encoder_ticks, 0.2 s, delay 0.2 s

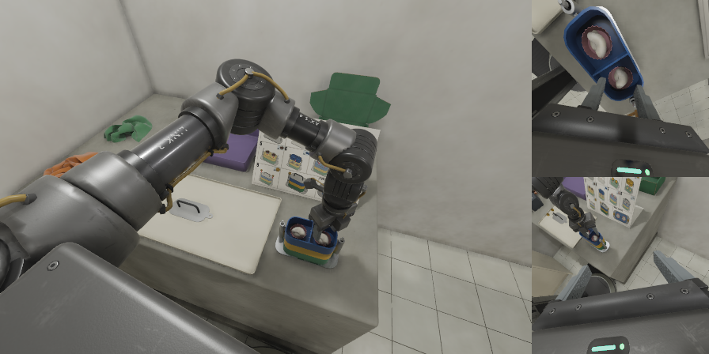R joints 110 81 -79 136 -63 16 -73, 433 -313 426, 45 55 -71, 77 -63 0, 110. L joints 94 1 -112 90 -67 3 52, 492 22 140, 0 0 -100, 79 -61 0, 51. Torso joints 835. Base. Camera 122 34 711, 62 29 -73, 43 -90 0
3298,2969,1146,3591,1337,2234,1219,110,3114,2057,768,3077,1280,2087,2637,51,835,0,0,2048

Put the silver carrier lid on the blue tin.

3300,2967,1147,3593,1335,2234,1223,110,3178,2132,775,3216,1262,2064,2547,48,835,0,0,2048
